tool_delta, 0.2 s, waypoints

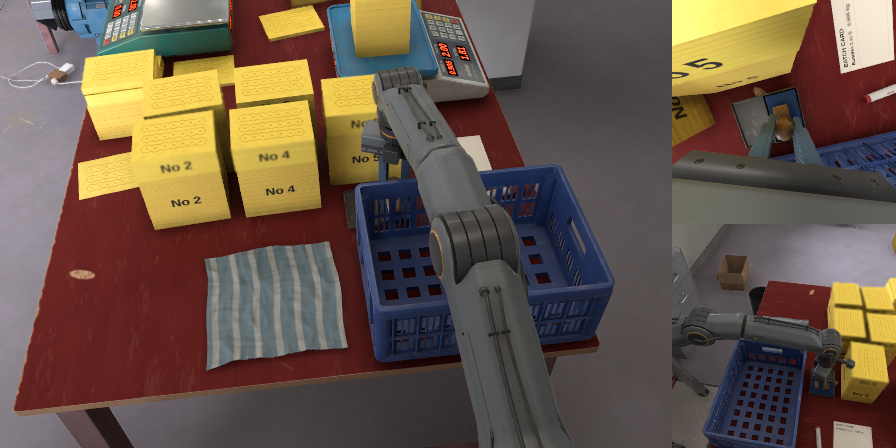R 75 1026 1030, 0 100 7, 95 3 -30, 30. Camera 1082, -4 74 67, 100 5 0

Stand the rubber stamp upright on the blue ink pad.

R500500501500500500526
